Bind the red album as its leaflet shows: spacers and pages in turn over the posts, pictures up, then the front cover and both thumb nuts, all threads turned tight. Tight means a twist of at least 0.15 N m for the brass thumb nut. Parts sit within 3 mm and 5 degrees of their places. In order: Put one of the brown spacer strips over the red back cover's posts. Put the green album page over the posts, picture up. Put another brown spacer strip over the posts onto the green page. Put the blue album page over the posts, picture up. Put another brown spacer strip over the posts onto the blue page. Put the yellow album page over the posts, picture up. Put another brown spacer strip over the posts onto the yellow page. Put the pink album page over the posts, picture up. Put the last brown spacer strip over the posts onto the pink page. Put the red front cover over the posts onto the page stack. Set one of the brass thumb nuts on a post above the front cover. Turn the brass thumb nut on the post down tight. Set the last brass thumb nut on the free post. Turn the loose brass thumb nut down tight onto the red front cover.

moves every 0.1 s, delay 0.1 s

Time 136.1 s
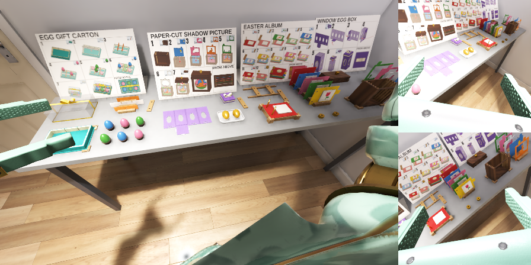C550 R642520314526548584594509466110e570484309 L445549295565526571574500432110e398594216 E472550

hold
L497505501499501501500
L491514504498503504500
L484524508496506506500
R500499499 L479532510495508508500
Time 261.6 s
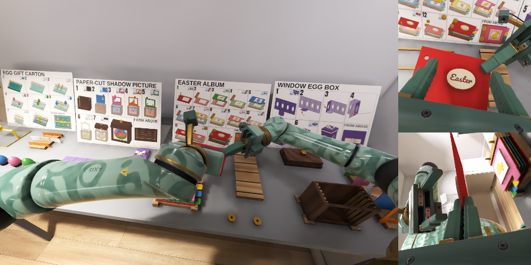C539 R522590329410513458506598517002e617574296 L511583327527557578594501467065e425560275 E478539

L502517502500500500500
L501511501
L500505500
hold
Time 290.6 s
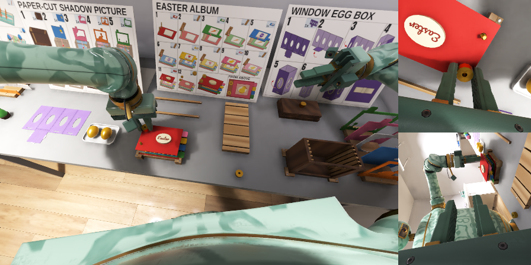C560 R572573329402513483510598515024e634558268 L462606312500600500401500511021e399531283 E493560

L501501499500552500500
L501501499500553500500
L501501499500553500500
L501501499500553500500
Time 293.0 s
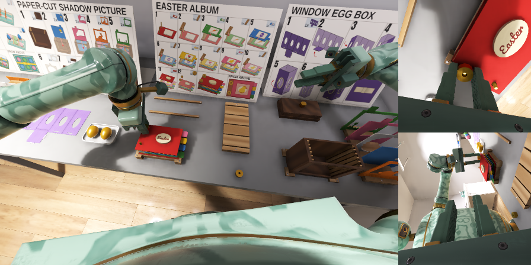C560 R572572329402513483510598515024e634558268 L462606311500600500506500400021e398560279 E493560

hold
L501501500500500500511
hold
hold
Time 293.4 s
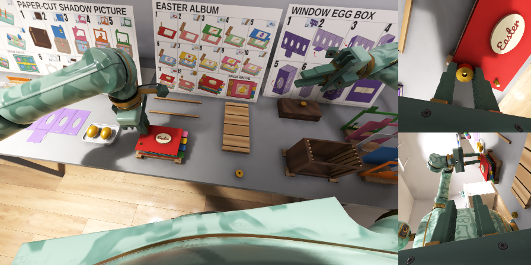C560 R572572329402513483510598515024e634558268 L462607311500600500504500400032e398561279 E493560

hold
L500499499500496500500
L500499499500477500500
L500499499500456500500
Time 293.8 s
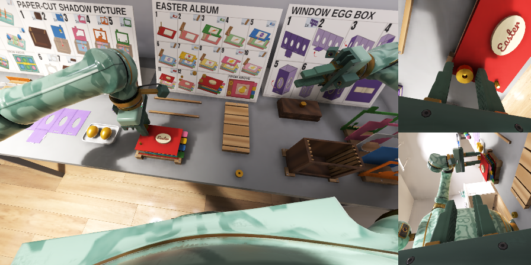C560 R572572329402512483510598515024e634558268 L462607311500600500510500400032e398559279 E493560

L500499499500446500500
L500499499501444499500
L500499499501445499500
L500499499500445499500
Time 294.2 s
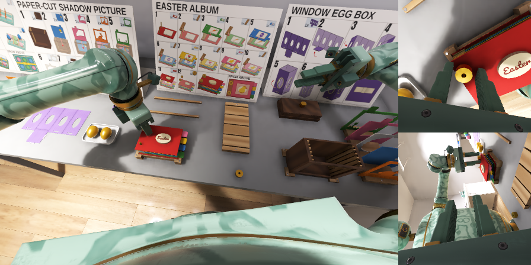C560 R572572329402512483510598515024e634558268 L462606311500600500577500436032e397554280 E493560

L500499500499444500500
L500499500500444500500
L500499499500444500500
L500499499500444499500
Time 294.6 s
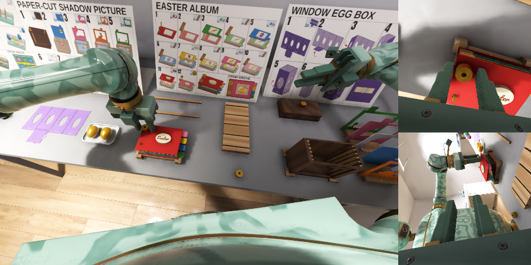C560 R572572329402512483510598515024e634558267 L463606311500600500599500514032e397548281 E493560

L500499500500445499500e500491501
L500499500500445500500
L500500500500444500500
L500500500500445500500
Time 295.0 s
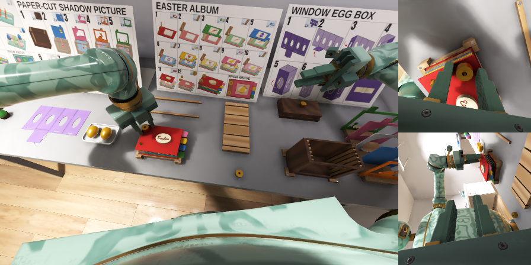C560 R572573329402512483510598515024e634558268 L463606311500600500558500582032e397543282 E493560

L500500499500445500500
L500499499500444500500
L501499500500444499500
L500499500500445499500
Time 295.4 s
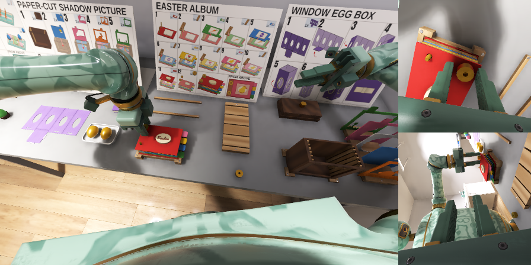C560 R572573329402512483510598515024e634558268 L463606311500600500479500598032e397538283 E493560

L499499500500444500500
L500499500500444500500
L500500500500445500500
L500500499500445499500
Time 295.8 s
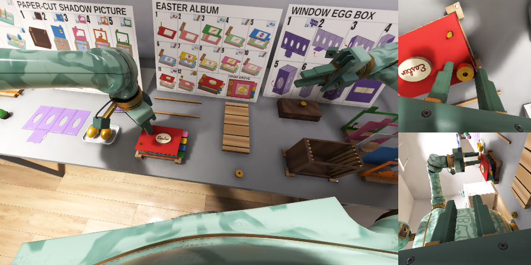C560 R572573329402512483510598515024e634558268 L463606312500600500414500551032e399532283 E493560

L500499499500444499500
L499499499500444500500
L499499499500445500500
L500499499500445500500
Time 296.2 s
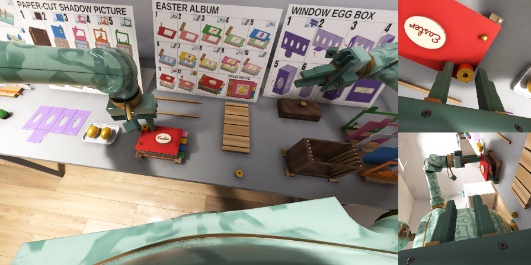C560 R572573329402512483510598515024e634558268 L462606312500600500404500472032e400527284 E493560

L500500499500444500500
L500500500500448500500
L499499500500467499500
hold
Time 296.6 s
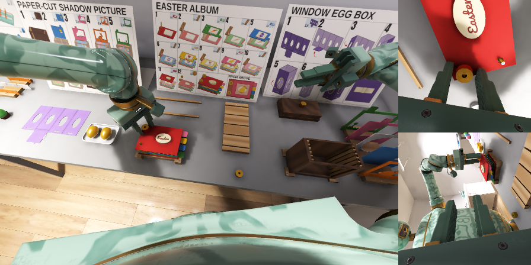C560 R572573329402512483510598515024e634558268 L462606312500600500450500413032e402522284 E493560

hold
L500500499500500500468
hold
hold
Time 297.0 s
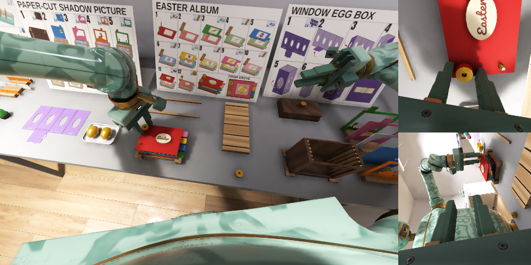C560 R572573329402512483510598515024e634558268 L462606312500600500454500411021e402522284 E493560

hold
L500500500500504500500
L501500500500522500500
L501500500500541500500
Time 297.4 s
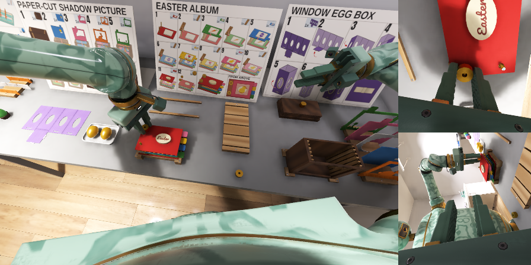C560 R572573329402512483510598515024e634558268 L462606312500600500449500414021e401523284 E493560

L501500499500551500500
L501501499500553500500
L501501499500553500500
L501501500500553500500
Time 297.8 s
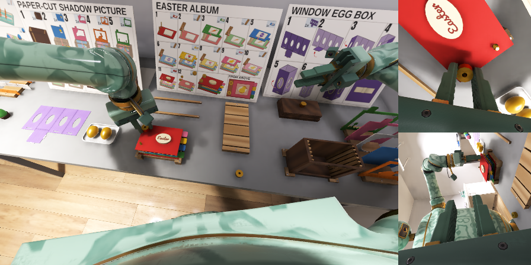C560 R572573329402513483510598515024e634558268 L462606312500600500405500470021e400528284 E493560

L501501500500553500500
L501501500500553500500
L501501499500553500500
L501501499501554500500
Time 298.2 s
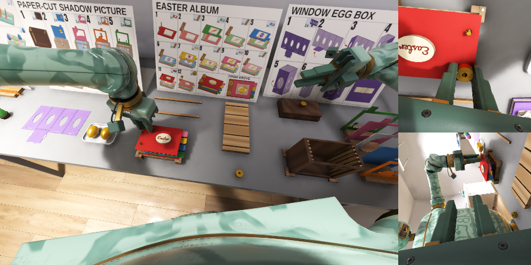C560 R572573329402513483510598515024e634558268 L462606312500600500411500546021e398533283 E493560

L501501499500553500500
L501501499500553500500
L501501499500553500500e498517498
L501501499500553500500
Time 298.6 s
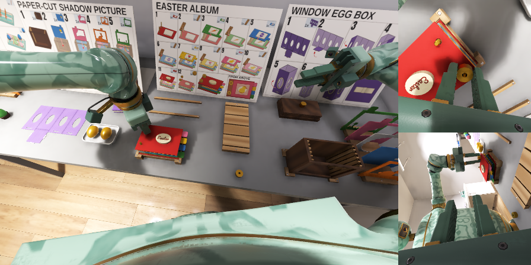C560 R572573329402513483510598515024e634558268 L462606312500600500470500595021e397538282 E493560

L501501499500553500500
L501501499500553500500
L501501499500553500500
L501501499500553500500
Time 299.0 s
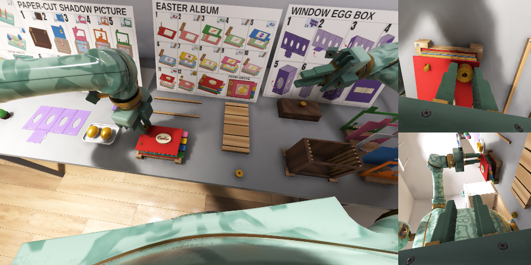C560 R572573329402513483510598515024e634558268 L462607312500600500545500589021e397544282 E493560

L501501499500553500500
L501501499500553500500
L501501499500553500500
L501501499500553500500
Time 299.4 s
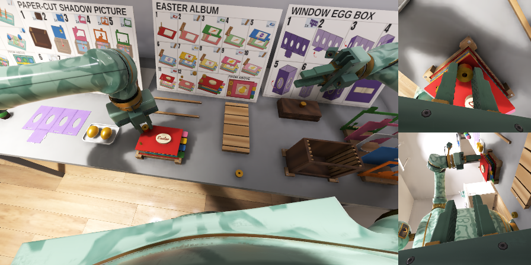C560 R572573329402513483510598515024e634558268 L462607311500600500595500532021e397549281 E493560

L501501499500553500500
L501501499500553501500
L501501500500554501500
L501501500500553500500
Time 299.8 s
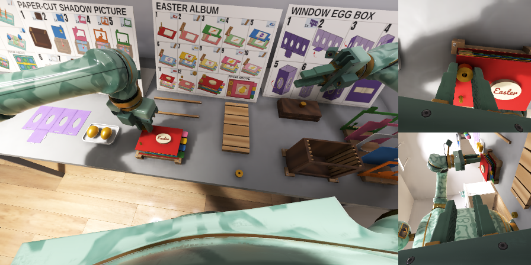C560 R572573329402513483510598515024e634558268 L462607311500600500590500456021e397553280 E493560

L501501499500553500500
L501501499500553500500
L501501499500553500500e503517497
L501501500500549500500
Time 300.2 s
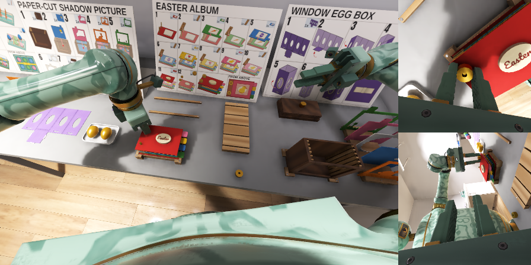C560 R572573329402513483510598515024e634558268 L462607311500600500533500405021e398559279 E493560

L501501500500531500500
L501501500500512500500
hold
hold
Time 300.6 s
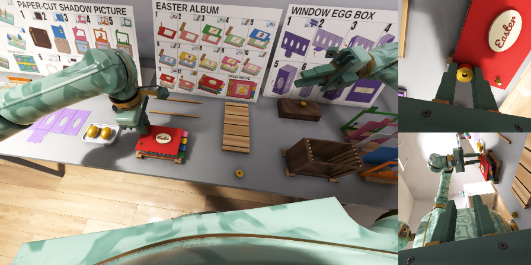C560 R572572329402513483510598515024e634558268 L462607311500600500495500400021e398561279 E493560

L501501499500500500511
hold
hold
L500499500
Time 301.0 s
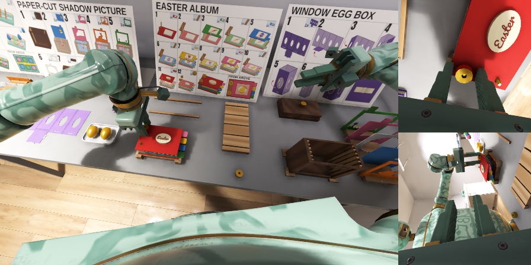C560 R572573329402512483510598515024e634558268 L462607311500600500495500400032e398561279 E493560

L500499500500496500500
L500499500500477500500
L500499499500456500500
L499499499500446500500
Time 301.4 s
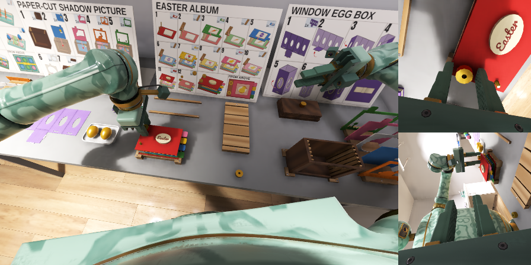C560 R572573329402512483510598515024e634558268 L463607311500600500518500402032e398558279 E493560

L500499499501445499500
L500499500501445499500
L500499500500444500500
L500499500499444500500
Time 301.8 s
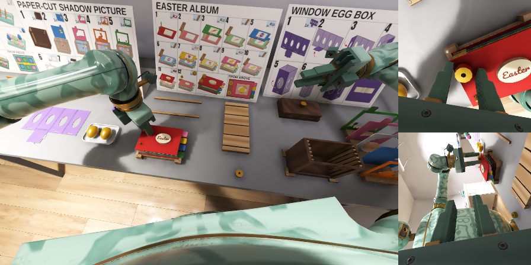C560 R572573329402512483510598515024e634558268 L462607311500600500584500446032e397552280 E493560

L500499499500445499500
L500499499500445499500
L500499499500444500500
L500499500500444500500
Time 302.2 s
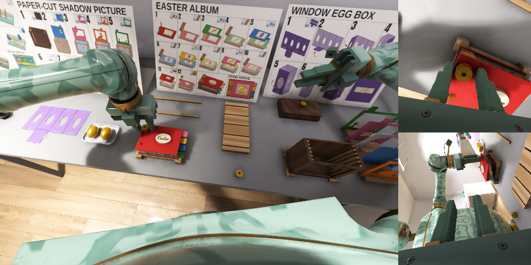C560 R572573329402512483510598515024e634558268 L463606311500600500597500525032e397547281 E493560

L500499500500445500500
L500500499500445500500e500493501
L500500499500444500500
L500500499500444499500
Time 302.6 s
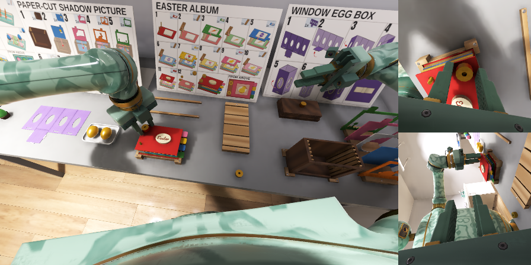C560 R572573329402512483510598515024e634558268 L463607311500600500548500588032e397543282 E493560

L500499500500444499500
L500499500500445500500
L500499500500445500500
L500499500500445500500
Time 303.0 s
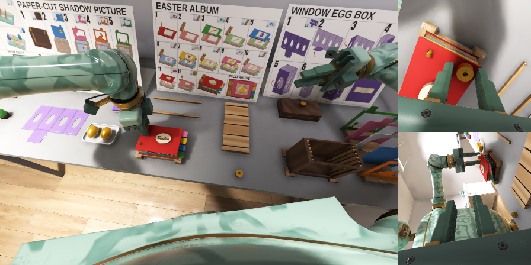C560 R572573329402512483510598515024e634558268 L463606312500600500468500595032e397537283 E493560

L500500499500445499500
L500500499500445499500
L500499499500444500500
L500499500499444500500
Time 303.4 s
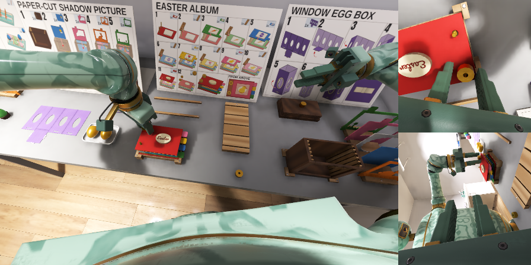C560 R572573329402512483510598515024e634558268 L463607312500600500409500541032e399532283 E493560

L500499500500444500500
L499499499500445500500
L499499499500445499500
L500500499500445499500
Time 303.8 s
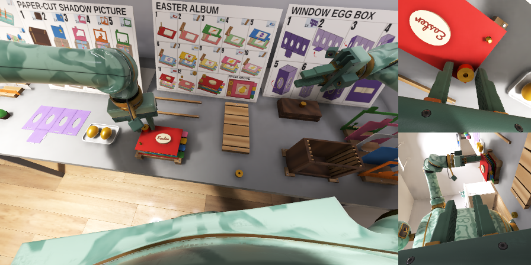C560 R572573329402512483510598515024e634558268 L462606312500600500408500461032e400526284 E493560

L500500499500448500500
L500499500500467500500
L500499500500488500500
hold
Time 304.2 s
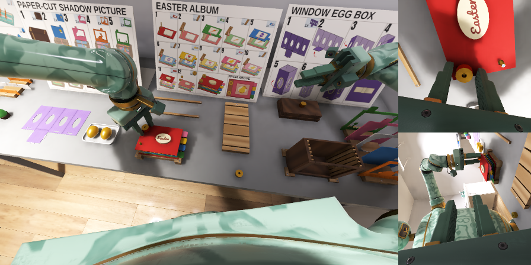C560 R572573329402512483510598515024e634558268 L462606312500600500446500416032e401523284 E493560

L500500499500500500468
hold
hold
hold
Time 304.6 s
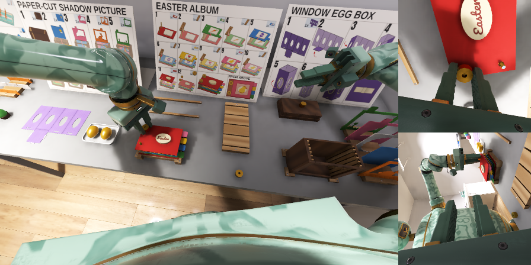C560 R572573329402512483510598515024e634558268 L462606312500600500447500415021e402523284 E493560

L500499500500504500500
L500500500500522500500
L500500500500541500500
L500500500500551500500
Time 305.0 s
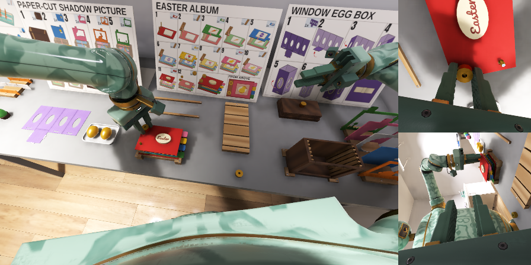C560 R572573329402512483510598515024e634558268 L462606312500600500430500429021e401525284 E493560

L500501500500553500500
L501501500500553500500
L501501500500553500500
L501501500500552500500
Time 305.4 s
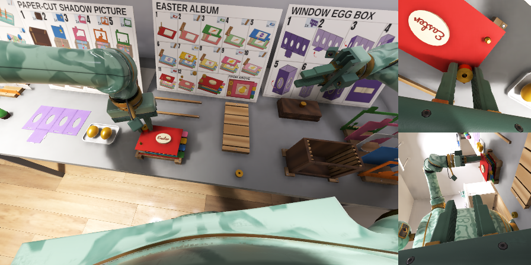C560 R572573329402513483510598515024e635558268 L462606312500600500400500499021e399530284 E493560

L501501500500553500500
L501501500500553500500
L501501500500553500500
L502501500500552500500
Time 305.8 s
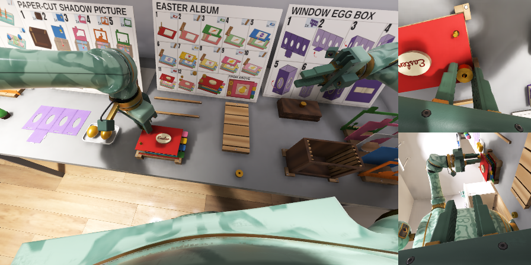C560 R572573329402513483510598515024e635558268 L462607312500600500428500570021e398535283 E493560

L502501500500552500500
L502501499500553500500
L502501499500553500500
L502501499500553499500
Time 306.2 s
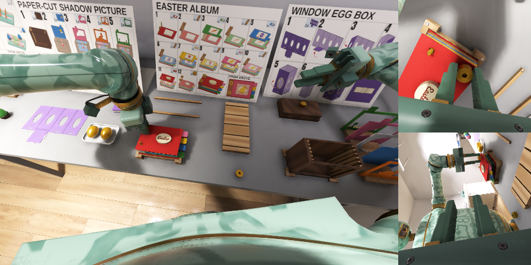C560 R572573329402513483510598515024e635558268 L462607312499600500498500600021e397540282 E493560

L502501499500553499500
L502501499500553500500
L502501499500553500500
L502501499500553500500
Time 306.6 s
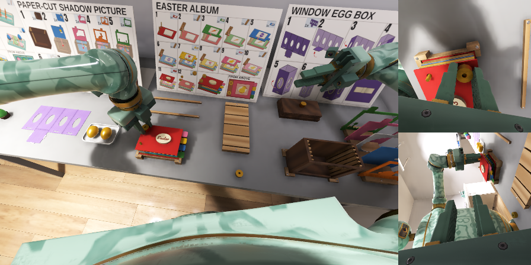C560 R572573329402513483510598515024e635558268 L462607312500600500569500573021e397545281 E493560

L502501498500553500500
L502501498500553500500
L501501499500553500500
L501501499499552500500
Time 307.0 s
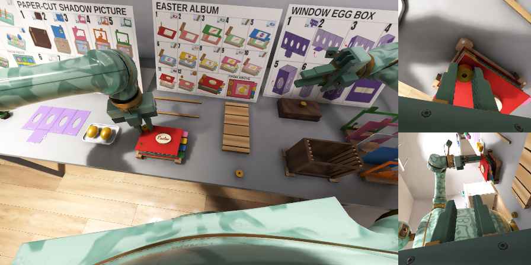C560 R572573329402513483510598515024e635558268 L462607311500600500600500503021e397549281 E493560

L501501499500552501500e502516498
L501501499500553501500
L501501499500553500500
L501501499500553500500
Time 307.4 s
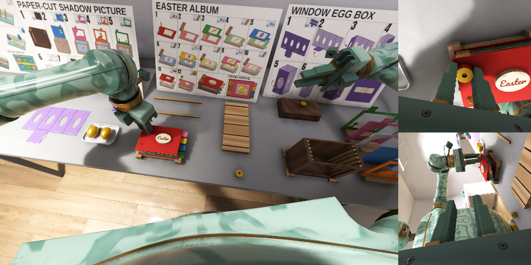C560 R572573329402513483510598515024e634558268 L462607311500600500574500432021e397555280 E493560

L501501499500553501500
L500501499500553501500
L500501499500549500500
L500501500500531500500
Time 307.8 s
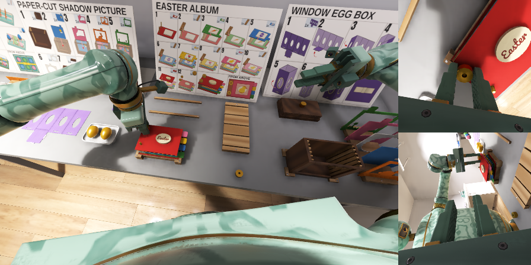C560 R572573329402512483510598515024e634558268 L462607311500600500505500400021e398560279 E493560

hold
hold
hold
L500501500500500500511
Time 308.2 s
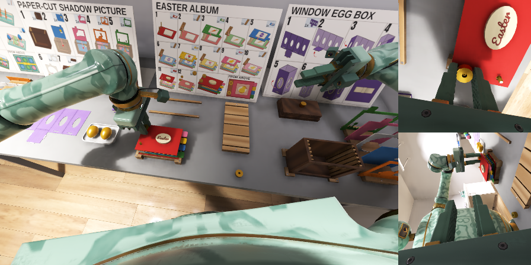C560 R572573329402512483510598515024e634558268 L462607311500600500487500401021e398561279 E493560

hold
hold
hold
L500499499500487500500
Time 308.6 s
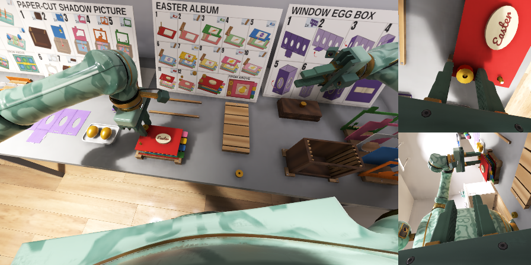C560 R572573329402512483510598515024e634558268 L462607311500600500486500401032e398561278 E493560

L500499499500466500500
L500499499500451500500
L500498499500445500500
L500498499500445499500
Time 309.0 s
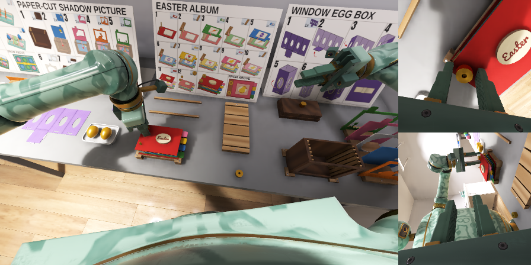C560 R572573329402512483510598515024e634558268 L462607311500600500548500412032e397556280 E493560

L501499499500445499500e499491502
L501499500500445500500
L500499500500446500500
L500499499500445500500
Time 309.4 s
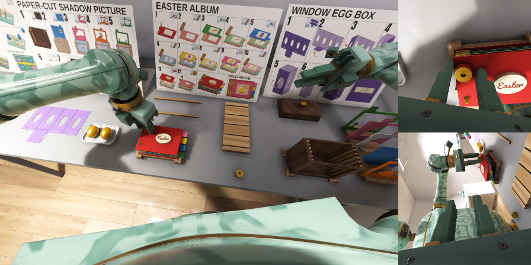C560 R572572329402512483510598515024e634558267 L463606311500600500597500474032e397551281 E493560

L500500499500445499500
L500499500500445499500
L500499500500445500500
L500499500500445500500
